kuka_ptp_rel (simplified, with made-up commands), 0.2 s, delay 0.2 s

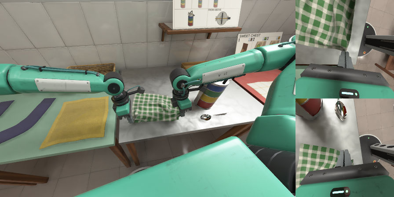R joints 120 57 -124 136 -77 88 -9, 358 -287 53, -20 -21 -96, -97 16 17, 2. L joints 105 20 -104 116 111 -67 -9, 399 -23 57, -21 -14 -97, -97 17 18, 2. Torso joints 493. Base. Camera 131 -25 484, 65 -21 -73, -30 -95 0

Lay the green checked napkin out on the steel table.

R: PTP_REL {A1 -0.07, A2 0.13, A3 -0.05, A4 0.42, A5 -0.13, A6 -0.06, A7 0.34}
R: GRIP(40.2)
L: PTP_REL {A1 0.13, A2 -0.03, A3 0.03, A4 0.40, A5 -0.02, A6 0.04, A7 0.45}
L: GRIP(40.4)
